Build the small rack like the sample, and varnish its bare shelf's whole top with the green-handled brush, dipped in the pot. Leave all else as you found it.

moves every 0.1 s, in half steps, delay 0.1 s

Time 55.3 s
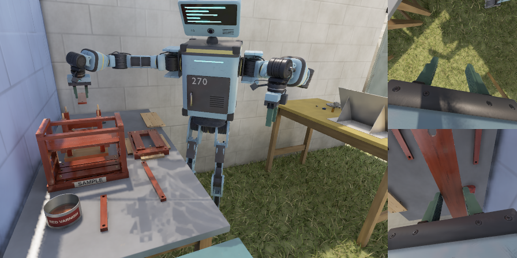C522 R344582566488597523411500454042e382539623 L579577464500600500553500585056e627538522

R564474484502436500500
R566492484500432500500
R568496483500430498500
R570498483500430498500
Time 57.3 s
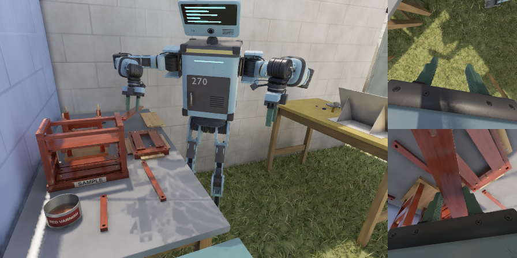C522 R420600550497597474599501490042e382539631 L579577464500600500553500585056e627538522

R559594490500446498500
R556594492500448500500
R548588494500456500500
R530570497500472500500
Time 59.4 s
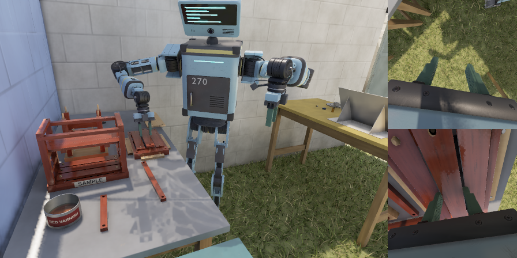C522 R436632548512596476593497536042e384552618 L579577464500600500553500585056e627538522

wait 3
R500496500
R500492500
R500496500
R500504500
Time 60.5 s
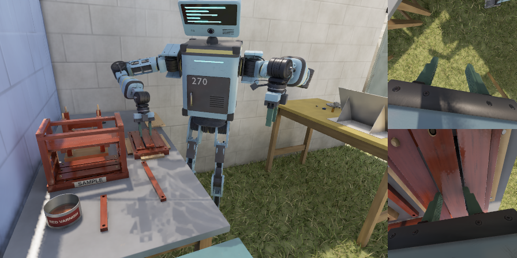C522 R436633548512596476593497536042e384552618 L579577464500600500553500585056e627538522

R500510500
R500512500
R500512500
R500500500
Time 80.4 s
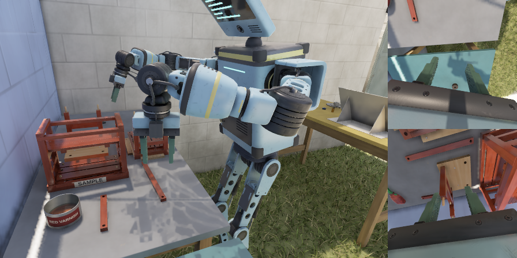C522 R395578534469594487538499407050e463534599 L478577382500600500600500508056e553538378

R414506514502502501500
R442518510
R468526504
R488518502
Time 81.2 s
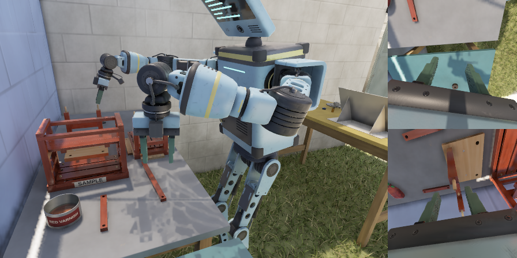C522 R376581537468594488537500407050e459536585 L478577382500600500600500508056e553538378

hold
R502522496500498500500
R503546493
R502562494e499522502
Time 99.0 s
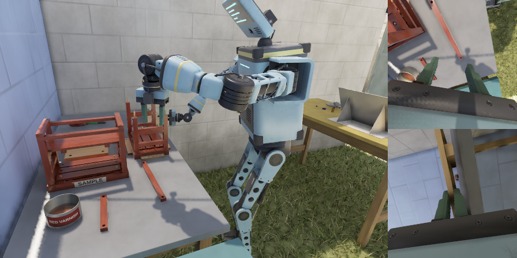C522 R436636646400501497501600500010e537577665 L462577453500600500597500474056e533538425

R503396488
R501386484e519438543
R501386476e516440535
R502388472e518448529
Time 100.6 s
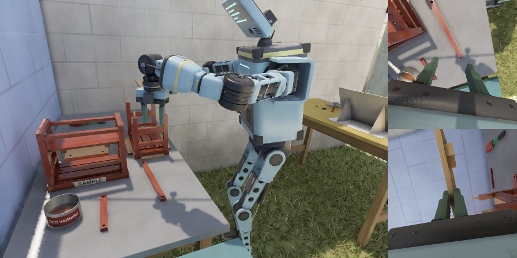C522 R443568599400500497500600500010e530551672 L463577453500600500597500474056e533538425

R515490385e435518418
R513494387e439520412
R513496387498498502500e444520406
R515496387e452518401
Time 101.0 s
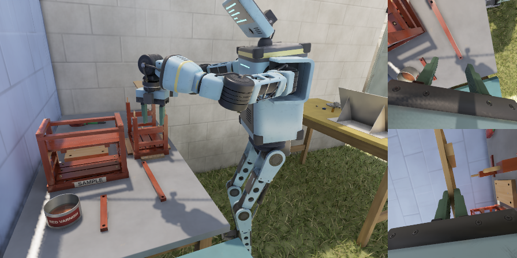C522 R446566575400500497500600501010e516555654 L463577453500600500597500474056e533538425

R515500391e460518399
R512524407e474526410
R510552431e488536429
R506554462
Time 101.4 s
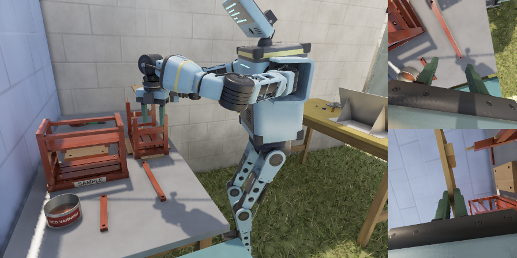C522 R449570553400500497500600500010e507559633 L463577453500600500597500474056e533538425

R503542486
R500526500
hold
hold
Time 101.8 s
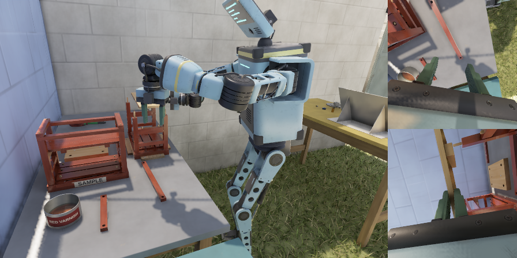C522 R449578550400499496499600500010e508565628 L463577453500600500597500474056e533538425

hold
hold
R490506501500502502500
R480516503
R484528503
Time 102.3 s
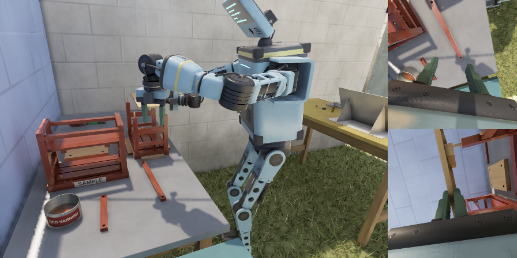C522 R447579550400499497499600500010e508565628 L463577453500600500597500474056e533538425

R494534502
R500538500
R502532500e502510494
R502518500e500502496
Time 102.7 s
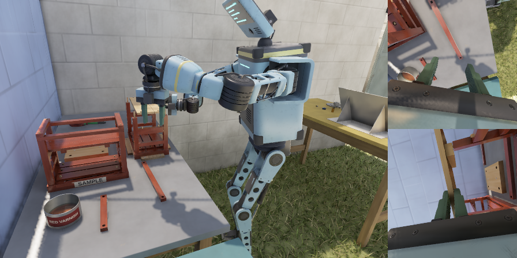C522 R446586550400499497499600500010e509569627 L463577453500600500597500474056e533538425

R500504500
hold
hold
hold
R500502500
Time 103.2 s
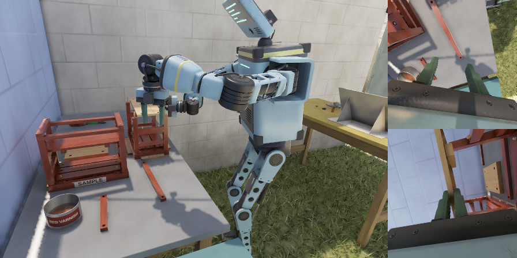C522 R446588550400499497499600500010e509569626 L463577453500600500597500474056e533538425

R500506500
R500508500
R500508500
R502508500
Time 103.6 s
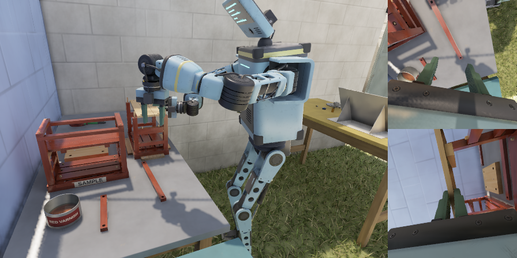C522 R446589550400499497499600500010e509570626 L463577453500600500597500474056e533538425

R502510500
R500510500
R500510500
R500510500
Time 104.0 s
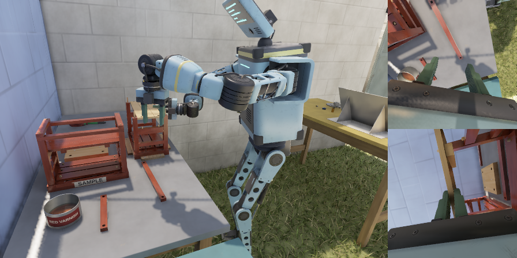C522 R446592550400499497499600500010e510571626 L463577453500600500597500474056e533538425

R500510500
R500510500
R502510500
R502508500
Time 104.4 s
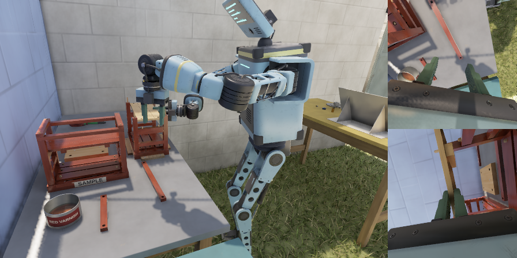C522 R446594550400499497499600500010e510572625 L463577453500600500597500474056e533538425

R500508500
R500510500
R500510500
R500510500
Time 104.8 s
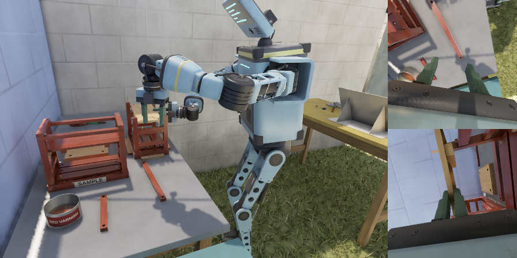C522 R446596550400499497499600500010e511573625 L463577453500600500597500474056e533538425

R500510500
R502510500
R502510500
R500510500
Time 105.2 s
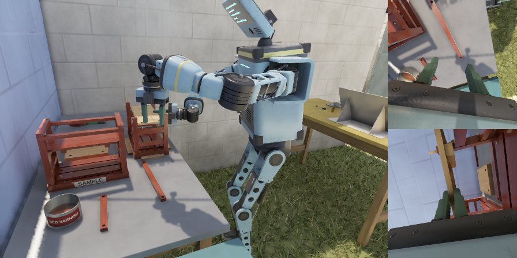C522 R446599550400499497499600500010e511575624 L463577453500600500597500474056e533538425

R500508500
R500508500
R500510500
R500510500
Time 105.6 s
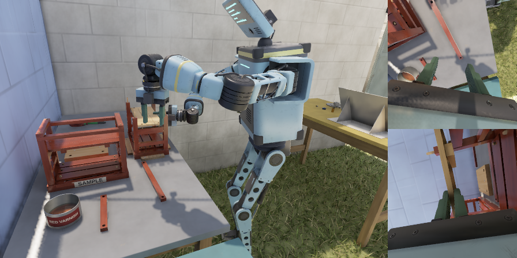C522 R446601550400499497499600500010e512576624 L463577453500600500597500474056e533538425

R500510500
R502510500
R502510500500500500500e498498498
R500508500
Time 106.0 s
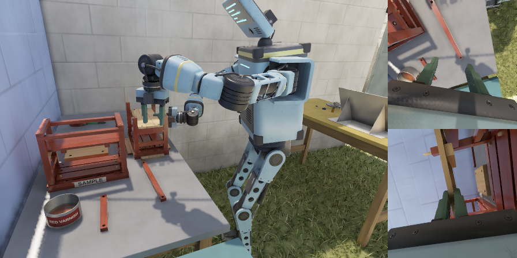C522 R446604550400499497499600500010e513577624 L463577453500600500597500474056e533538425

R500510500
R500500500
hold
hold
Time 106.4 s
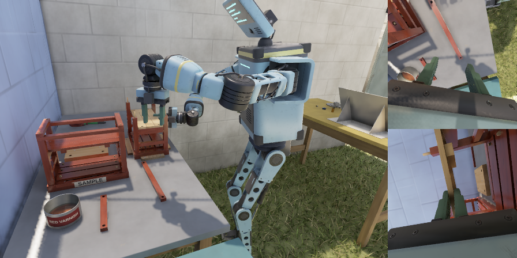C522 R446604550400499497499600500010e512577623 L463577453500600500597500474056e533538425

hold
hold
hold
R500500500500500500535
hold
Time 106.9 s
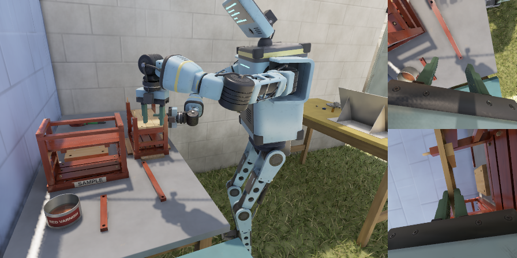C522 R446604550400499497499600500010e512577623 L463577453500600500597500474056e533538425

hold
hold
hold
hold
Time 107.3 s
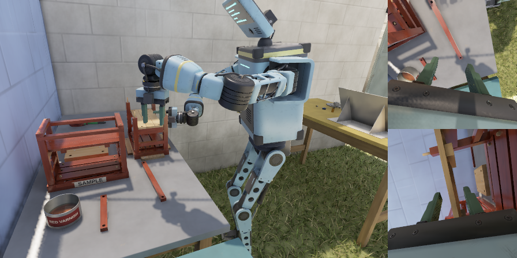C522 R446604550400500497500600500045e512577623 L463577453500600500597500474056e533538425

R502500500
R516500501
R532500502
R546500501
R552498501
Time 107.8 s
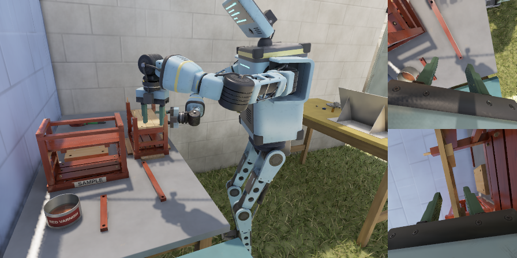C522 R449604550400500497500600500045e513578624 L463577453500600500597500474056e533538425

R544500501e504504506
R532500502
R516498501
hold
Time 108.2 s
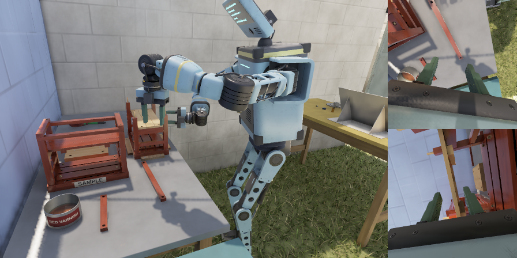C522 R459604551400500497500600500045e514579626 L463577453500600500597500474056e533538425

R500500500
hold
R500498498 L500504500500498500494
R500478498 L498524504500488500500
R500452500 L498552506500474500500
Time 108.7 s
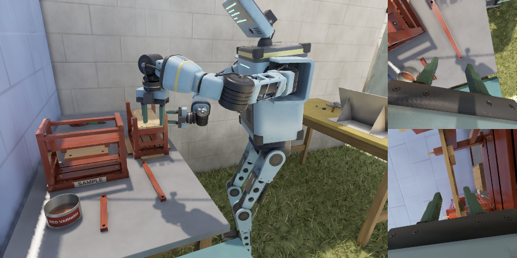C522 R460604551400500497500600500045e514579626 L463577453500600500597500475050e533538425

R498426500 L495580510500458500500
R498406500e479454513 L495600512500446500500
R498396502e477446513 L495610514500444500500
R498398504502498498500e481446517 L493610514500446500500
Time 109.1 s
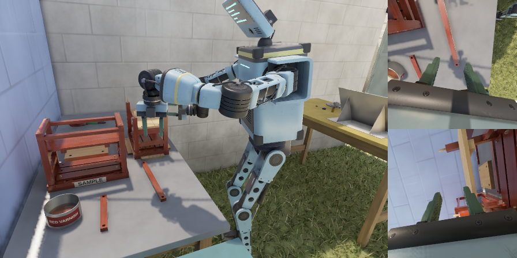C522 R460589551400500497500600500045e511573628 L462593455500600500600500504050e533546426

R492414526505492482500e491440548 L495606514500454500500
R487432551506484466500e505430584 L497600510500464502500
R486464571509478454500e525426614 L498578508500476502500
R487496583513474447500e544428623 L500554506500486500500
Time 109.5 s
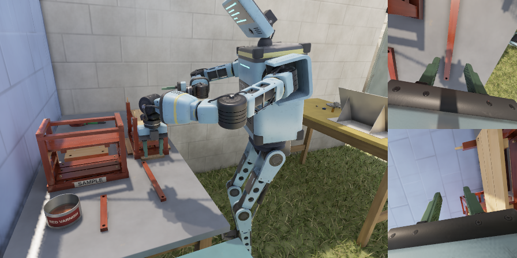C522 R458570556401513491512599504045e509559638 L460616457500600500593500538050e532556429

R489512587513472445500e555430614 L500526502500492500500
R491518584513474445500e556436594
R491518582515476447500e552440571
R493514582517476449500e543458551
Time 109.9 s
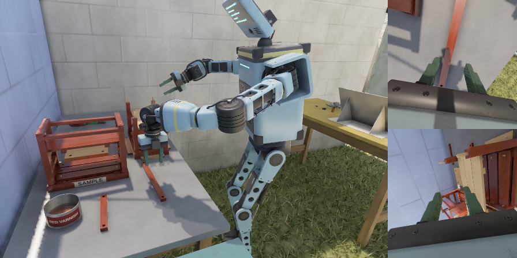C522 R456572575418552477548586520045e520545662 L461624458500600500589500545050e532559430

R495518586521476449500e530478532
R496518592525474447500
R496514596529472448500 L498498500
R496514598533472448500
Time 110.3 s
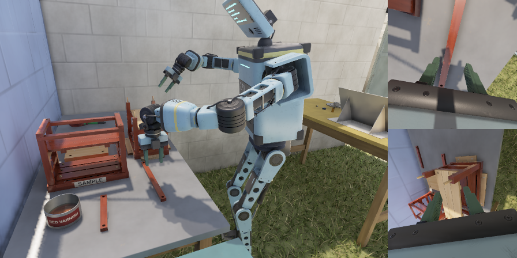C522 R454574593447581475570558542045e527537670 L460624458500600500590500545050e532559430

R498514594533472450500
R498512590533472454500
R499508580529476460500e470478466
R500506558522484469500e476478470
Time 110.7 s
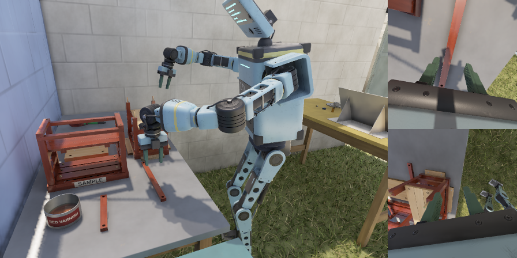C522 R453577614484598490573518566045e523533666 L460624458500600500590500545050e532559430

R500502536513490483500e485486481
R499500514506494492500
hold
hold
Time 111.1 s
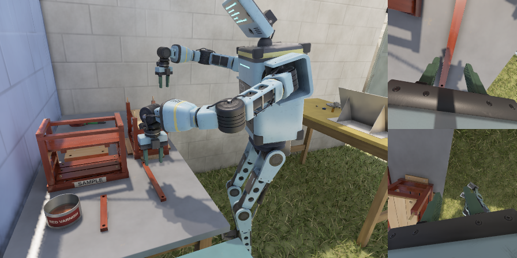C522 R452577623500600500568500573045e519530661 L460624458500600500590500545050e532559430

hold
hold
L496518498
L492538494500502500500
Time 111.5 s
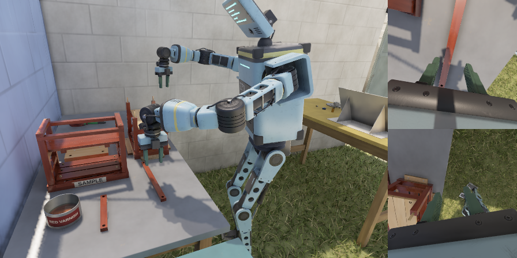C522 R452577623500600500568500573045e519530661 L460624458500600500590500545050e532559430

L492554494
R500500500 L492558494
L496560498
L498556498
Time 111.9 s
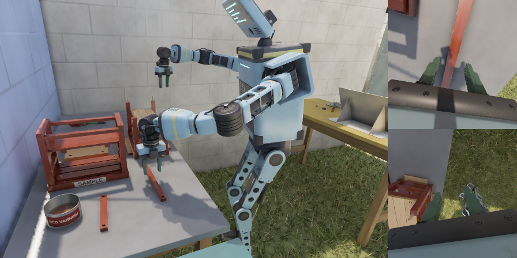C522 R452577623500600500568500573045e519530661 L459636457501600500590500544050e531563434

L500546500
L500532500
L500518500
hold
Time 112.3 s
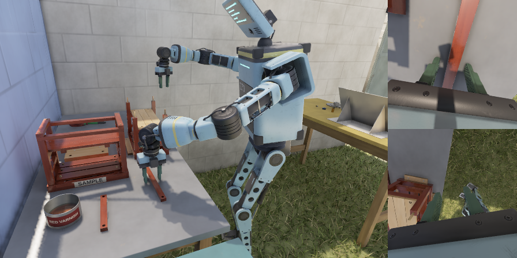C522 R453577623500600500568500573045e519530661 L459644457500600500590500544050e530568437

hold
L500498500500500500460
L500500500500500500460
L500500500500500500460
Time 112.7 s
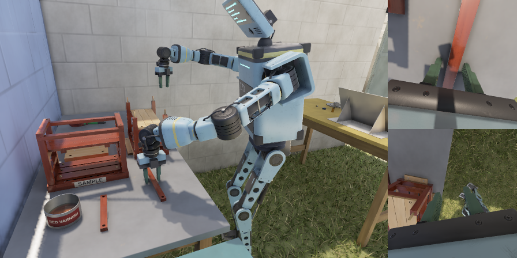C522 R453577623500600500568500573045e519530661 L459645457500600500590500544035e530568437

L500500500500500500473
hold
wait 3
L500472500e501480488
L500442500
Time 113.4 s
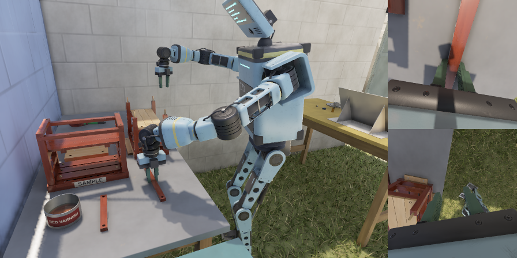C522 R453577623500600500568500573045e519530661 L459645457500600500590500544021e530568437

L498414500
L502402500
L500388500
L500388502500498500500
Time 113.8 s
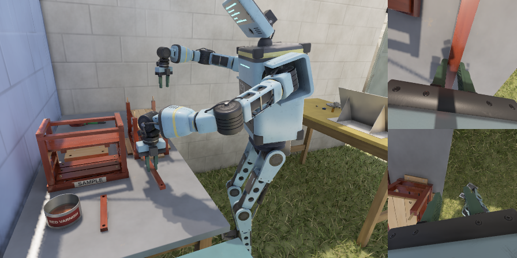C522 R453577623500600500568500573045e519530661 L458628457500600500590500544021e531561432

L500390508500490500500e497452488
L499392518500482500500e490452495
L498392530500472500500e486454505
L500398540500464498500e481460515
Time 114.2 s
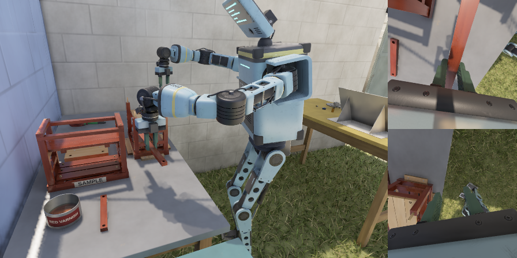C522 R453577623500600500568500573045e519530661 L459607458499600500588501548021e530550429

L497398546500460500500e479458521
L497408552500454500500
L496432562500444500500
L498464570500434500500
